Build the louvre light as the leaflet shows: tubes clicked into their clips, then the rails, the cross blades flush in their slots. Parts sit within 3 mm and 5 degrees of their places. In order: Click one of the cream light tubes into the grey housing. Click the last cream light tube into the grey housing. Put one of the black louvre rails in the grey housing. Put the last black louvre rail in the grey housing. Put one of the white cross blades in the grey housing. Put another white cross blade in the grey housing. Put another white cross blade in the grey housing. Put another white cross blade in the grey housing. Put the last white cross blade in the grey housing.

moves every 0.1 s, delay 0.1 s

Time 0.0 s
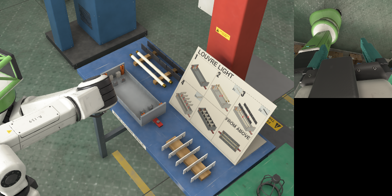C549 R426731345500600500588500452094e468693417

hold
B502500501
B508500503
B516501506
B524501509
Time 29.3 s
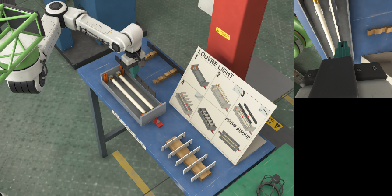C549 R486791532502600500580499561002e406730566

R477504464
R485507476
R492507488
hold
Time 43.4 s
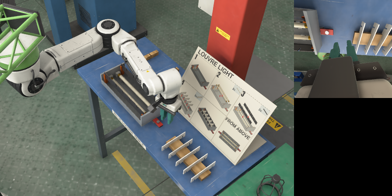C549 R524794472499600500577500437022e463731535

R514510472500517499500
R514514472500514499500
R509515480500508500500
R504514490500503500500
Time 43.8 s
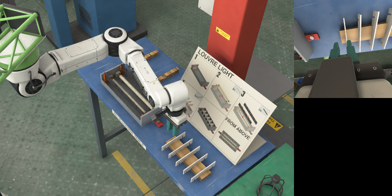C549 R529799460500600500561500421022e471733525

R502508498
R501503499
hold
hold
hold
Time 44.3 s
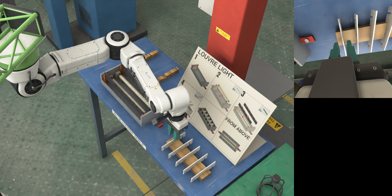C549 R530802459500600500560500420022e473736522

R500504500
R500509500
R500516501
R500520501
R500518500
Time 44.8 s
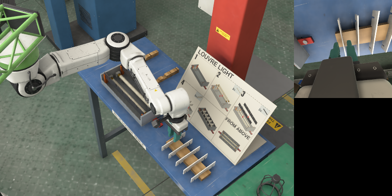C549 R530806459500600500560500420022e473738522

R500513499
R500507500
hold
hold
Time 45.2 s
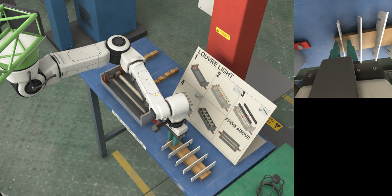C549 R530812459500600500560500420022e473741521

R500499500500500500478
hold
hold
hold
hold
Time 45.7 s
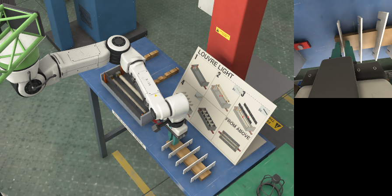C549 R530812459500600500560500420010e473741522

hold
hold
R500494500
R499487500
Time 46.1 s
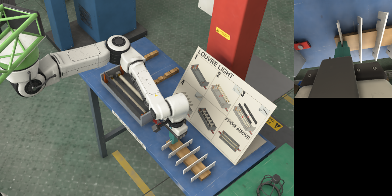C549 R530812459500600500560500420002e473741522

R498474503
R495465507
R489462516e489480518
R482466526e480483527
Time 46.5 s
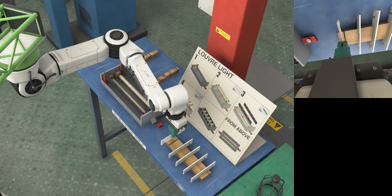C549 R529800461500600500560500420003e472735524

R477474535
R474483539
R472492542
R471495542
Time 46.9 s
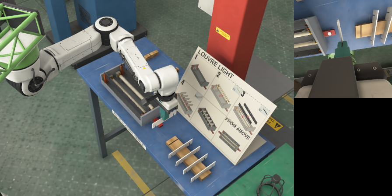C549 R519790476500600500560500420002e462729537

R471498542
R472500542
R474503539
R476506534
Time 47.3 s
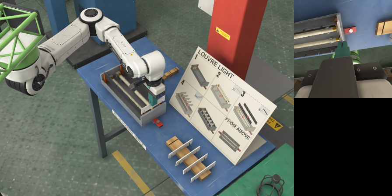C549 R507790494500600500560500420002e446728550

R484508523
R491508513
R497505505
hold
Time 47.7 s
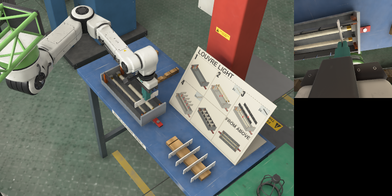C549 R502793503500600500560500420002e435729557

R500500500
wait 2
R500498500
R500496500
R500499500500501500500
R500504500
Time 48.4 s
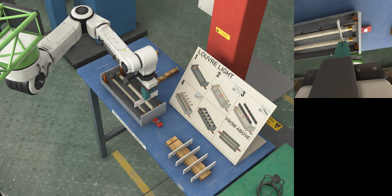C549 R501793503500600500560500420002e435729557

R500508499
R500510499
R500512500e501510500
R500512500e499512500
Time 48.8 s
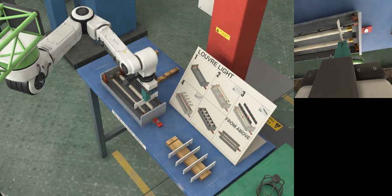C549 R502796503500600500560500420002e435731557

R500510500
R500507500
R500507500
R500505500
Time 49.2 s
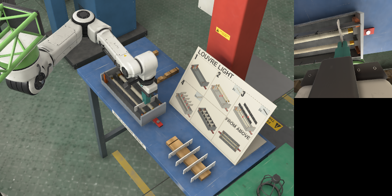C549 R502800503500600500560500420002e435735557

hold
hold
R500502500500500500520
R500501500
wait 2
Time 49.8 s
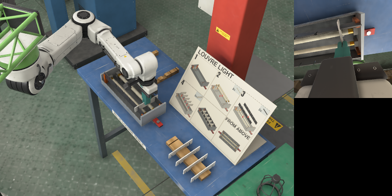C549 R502801503500600500560500420003e435735557

hold
R500497499
R500488499
R501481497
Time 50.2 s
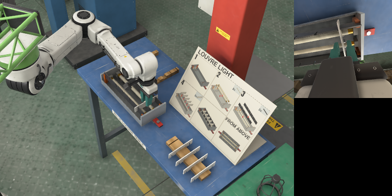C549 R502800503500600500560500420022e435735557

R510482486
R520488472
R527494461
R529498457500499500500
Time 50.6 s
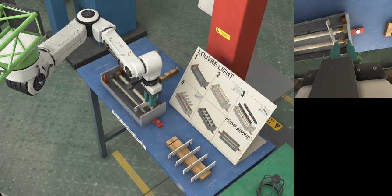C549 R507794495500600500560500420022e441731553

R530500456
R530500456
R530500456
R530500456
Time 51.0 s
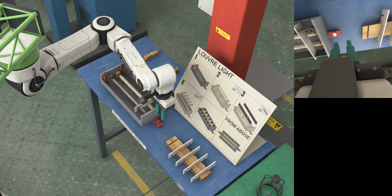C549 R519794476499600500560500420022e458731540

R530502456
R530505457
R527511461
R523516466
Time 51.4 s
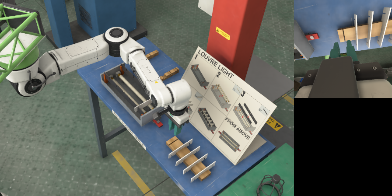C549 R532795458499600500560501420022e472732523

R514517478
R507515490
R502509498500499499500
hold
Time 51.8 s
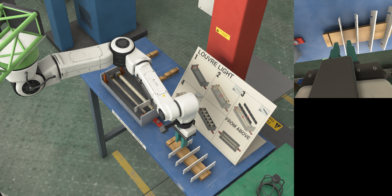C549 R537802450499600500560500420022e478735512

hold
hold
R500504501
R500509501500501500500
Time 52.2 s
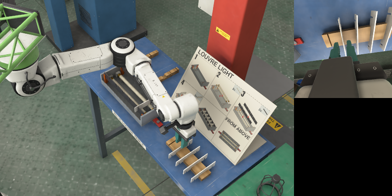C549 R537802450500600500561500421022e478736512

R500516501
R500519500
R500518500
R500513500
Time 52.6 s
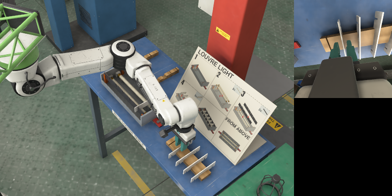C549 R537809450500600500560500420022e478739512

hold
R499502500
hold
R500500500
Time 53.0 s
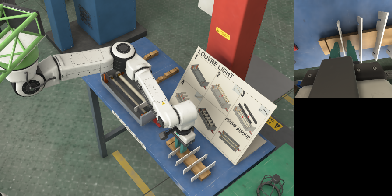C549 R537812450500600500560500420022e478741511

hold
R500499500500500500478
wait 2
R500500500
hold
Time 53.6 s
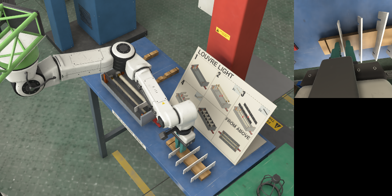C549 R537812450500600500560500420012e478741511

hold
hold
hold
R500497500
R500491500e499499502
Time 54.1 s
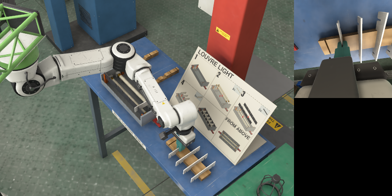C549 R537812450500600500560500420002e478741511

R499479502
R496467505
R491460512
R484463522
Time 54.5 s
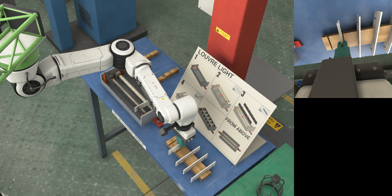C549 R537804451500600500560500420002e478737513

R477470532
R473480539
R471489542
R469495543
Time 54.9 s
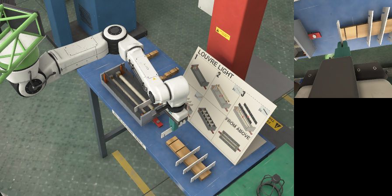C549 R528791463501600500560500420002e470730527

R469498543
R469499543
R469499543
R469500543e457503532
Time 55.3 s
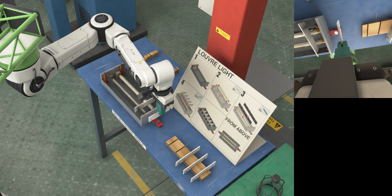C549 R515790482500600500560500420002e455728543

R470500543
R470500543
R470502541
R472504538
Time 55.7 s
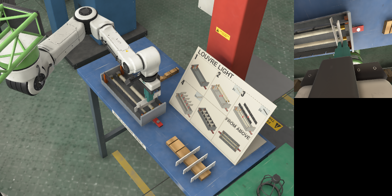C549 R503790500500600500560500420002e437729556

R479506530
R487508519
R494507508500500500500
R498504503
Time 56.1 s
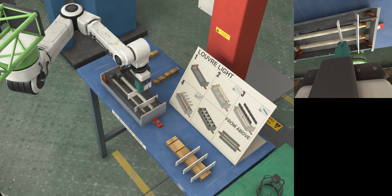C549 R494792513500600500560500420002e423730562

hold
hold
hold
R500501500
R500502500
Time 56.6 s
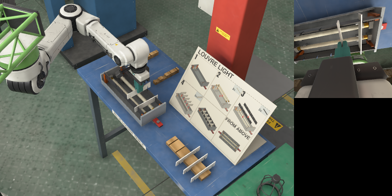C549 R493793514500600500560500420002e422731562

R500504500
R500506499
R500508499
R500510500
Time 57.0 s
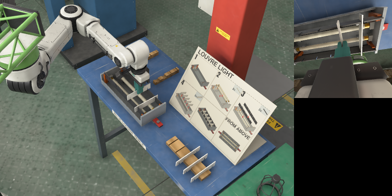C549 R493796514500600500560500420002e422732562

R500512500
R500512500
R500510500
R500508500
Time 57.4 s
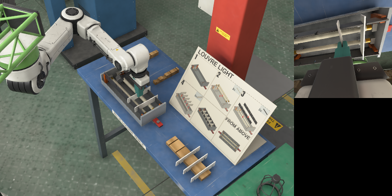C549 R493801514500600500560500420002e422735562

R500506500
R500504499
R500502500
hold
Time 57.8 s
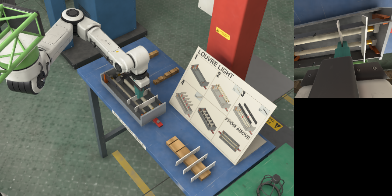C549 R493803514500600500560500420002e422736562

hold
R500501500500500501520
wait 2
R500500500
hold
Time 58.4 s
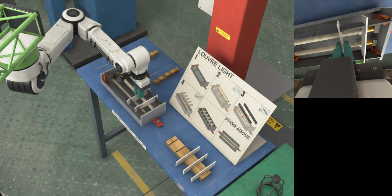C549 R494803514499600500560500420019e423736562

R500497499
R500489499
R501480498
R509478487
